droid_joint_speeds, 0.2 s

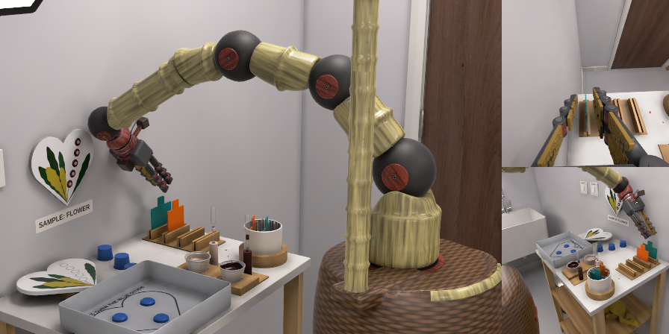R joints -25 42 27 53 -48 71 -62, 777 129 160, 23 -67 -71, -95 -32 0, 30. Torso joints 259. Camera -980 1202 785, 75 -60 -28, -62 -79 0

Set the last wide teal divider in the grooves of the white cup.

[0.00, 0.04, -0.01, -0.03, 0.00, 0.01, 0.00, 0.78, 0.000]
